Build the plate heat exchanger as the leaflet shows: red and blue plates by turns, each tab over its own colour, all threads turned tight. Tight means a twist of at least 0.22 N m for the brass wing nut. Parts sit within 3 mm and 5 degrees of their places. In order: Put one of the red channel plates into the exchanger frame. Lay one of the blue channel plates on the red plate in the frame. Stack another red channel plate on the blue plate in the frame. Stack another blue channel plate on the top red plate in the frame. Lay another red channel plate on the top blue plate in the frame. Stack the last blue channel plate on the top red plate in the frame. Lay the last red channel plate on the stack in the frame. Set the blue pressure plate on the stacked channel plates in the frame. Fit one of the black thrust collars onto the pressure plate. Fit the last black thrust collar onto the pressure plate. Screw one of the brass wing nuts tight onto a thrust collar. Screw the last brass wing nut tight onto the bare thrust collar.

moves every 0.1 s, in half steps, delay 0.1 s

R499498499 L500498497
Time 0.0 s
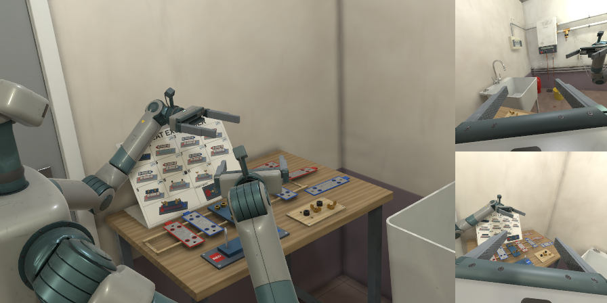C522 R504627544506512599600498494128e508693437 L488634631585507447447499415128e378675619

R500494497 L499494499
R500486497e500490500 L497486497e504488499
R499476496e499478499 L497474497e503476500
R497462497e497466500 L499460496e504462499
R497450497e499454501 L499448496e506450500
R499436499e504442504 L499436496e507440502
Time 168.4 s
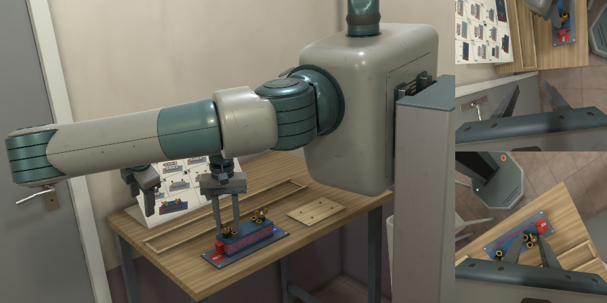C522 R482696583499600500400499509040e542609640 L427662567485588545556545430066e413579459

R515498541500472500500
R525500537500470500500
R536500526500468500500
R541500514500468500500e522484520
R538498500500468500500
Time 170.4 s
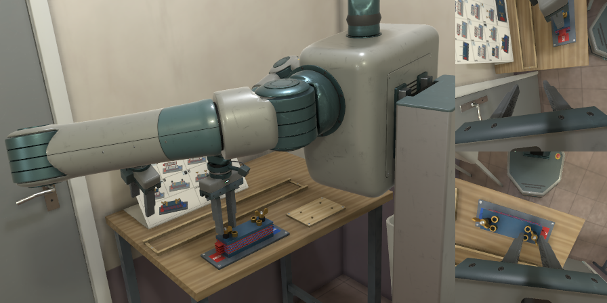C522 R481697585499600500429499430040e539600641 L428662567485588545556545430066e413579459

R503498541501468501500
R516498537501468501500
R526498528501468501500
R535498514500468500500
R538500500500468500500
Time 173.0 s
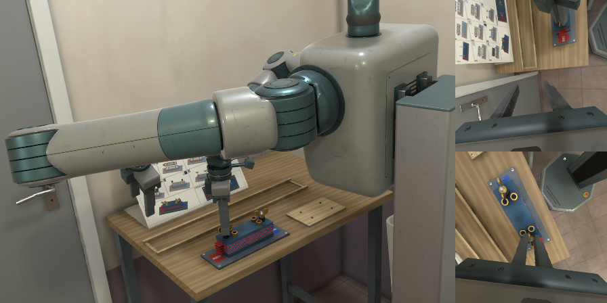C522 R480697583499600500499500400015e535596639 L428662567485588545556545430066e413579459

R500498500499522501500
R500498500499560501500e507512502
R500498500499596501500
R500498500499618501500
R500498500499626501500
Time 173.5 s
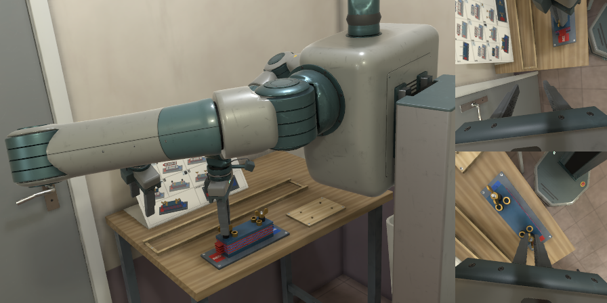C522 R480697583499600500474500403015e535597639 L428662567485588545556545430066e413579459

R500498500499630501500
R501498501499630501500
R501498501500630503500
R501498501500630503500
R501498501500630503500
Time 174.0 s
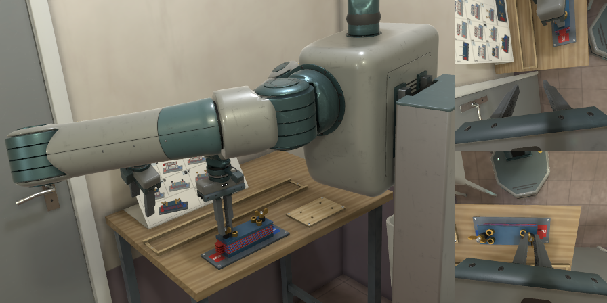C522 R480698583500600501408500461015e539605639 L427662567485588545556545430066e413579459

R501498501500630503500
R501498501499630501500e516536496
R501498501499630501500
R503498500499630501500
R503498500500628503500
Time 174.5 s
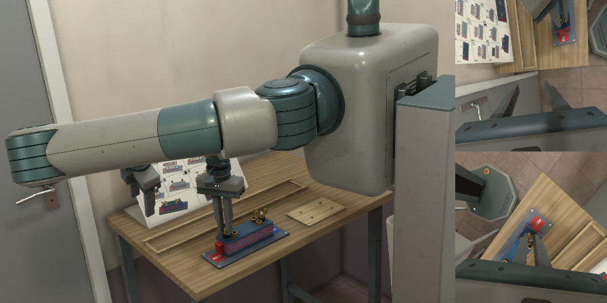C522 R480698583500600501413500549015e542613638 L427662567485588545556545430066e413579459

R504498502500630503500
R504498502499608501500
R504498502499570501500
hold
hold
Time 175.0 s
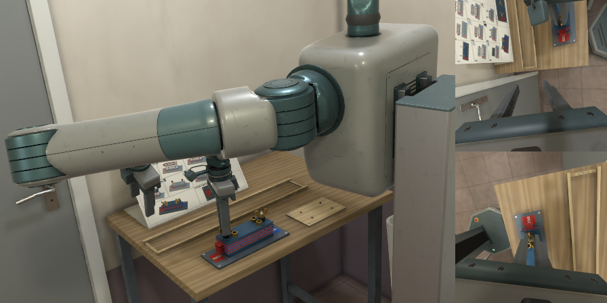C522 R480698583499600500474499597015e545620637 L427662567485588545556545430066e413579459

hold
hold
R503498500500542500507
R503498500500582500500
R503498500500614500500
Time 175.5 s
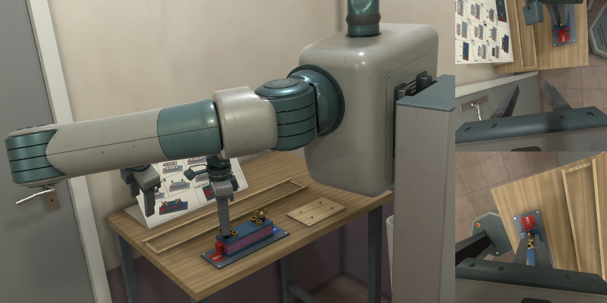C522 R480698583499600500480500598015e546621636 L427662567485588545556545430066e413579459

R504498499499624501500
R504498499499630501500
R504498499499630501500
R504498499499632501500
R503498497499632501500
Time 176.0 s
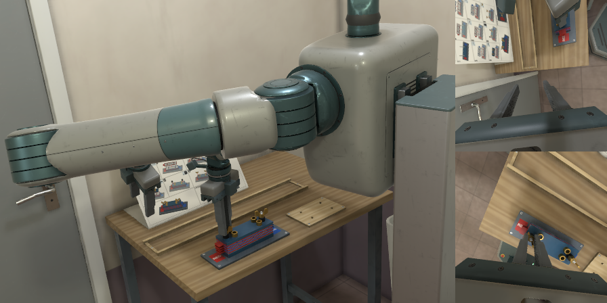C522 R480698583500600500563500578016e549630633 L427662567485588545556545430066e413579459

R501498499499632501500
R501498499499626501507
R501498499499592501500
hold
hold
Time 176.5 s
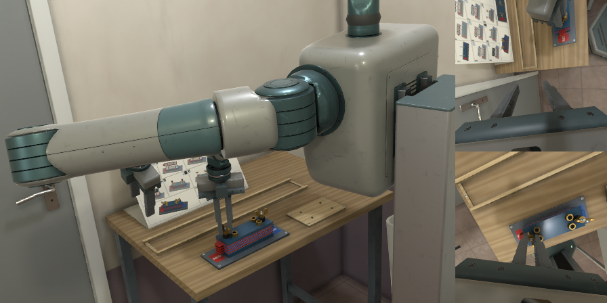C522 R480698583500600500600500504016e553640627 L428662567485588545556545430066e413579459

hold
hold
R501498499499506501507
hold
hold
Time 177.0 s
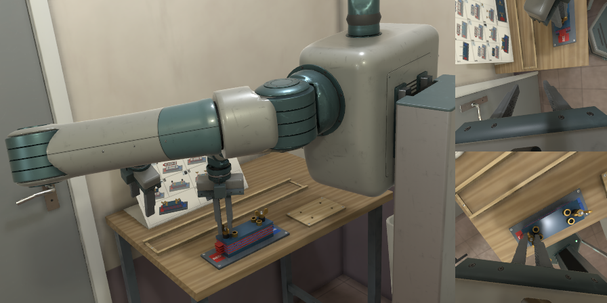C522 R480698583500600500600500496017e553641626 L428662567485588545556545430066e413579459

R501498499500504500529
hold
hold
hold
R506484500e497488508
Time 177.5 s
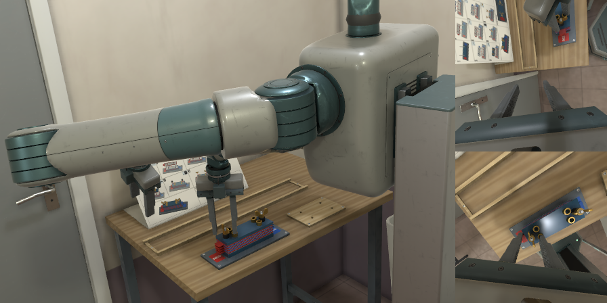C522 R480698583500600500600500495046e553641626 L427662567485588545556545430066e413579459

R507456502e488462525
R513432505501500504500e492448541
R524422508501500510500e509452547
R536422512502500520500
R546424517506500530500
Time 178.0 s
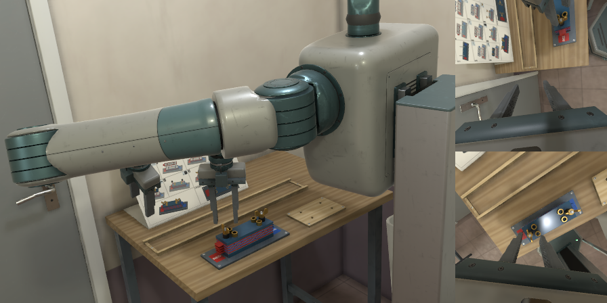C522 R482688584496600501600504494046e552635631 L427662567485588545556545430066e413579459

R556426518508500537500
R563426520507500540500
R566426523507500540500
R564426524507500540500
R552440520506500533500
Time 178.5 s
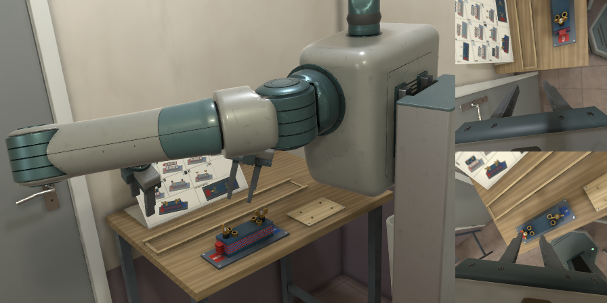C522 R492674587473596506596528495046e568632641 L428662567485588545556545430066e413579459

R534462512
R517484503503500509500
R506494500
hold
hold
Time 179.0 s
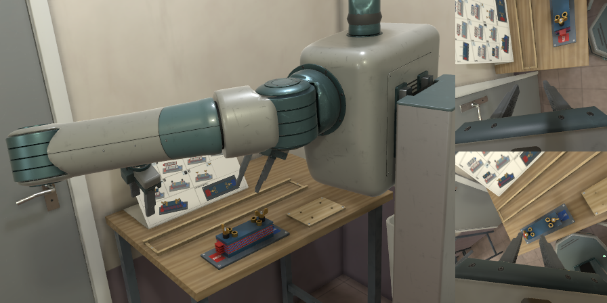C522 R499666590459591509591542496046e579632645 L428662567485588545556545430066e413579459

hold
hold
hold
hold
hold
hold
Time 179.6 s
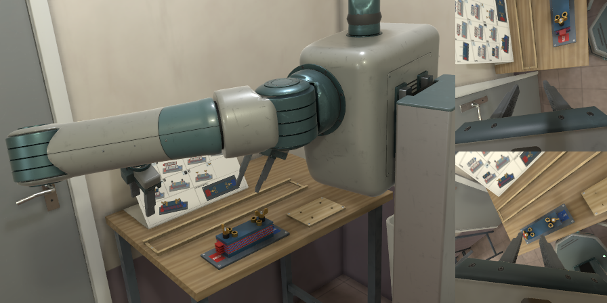C522 R499666590459591509591541496046e579631645 L428662567485588545556545430066e413579459

hold
hold
hold
hold
hold
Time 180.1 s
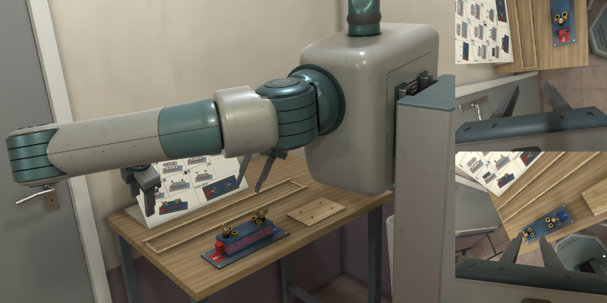C522 R499666590459591509591541496046e579631645 L428662567485588545556545430066e413579459

done
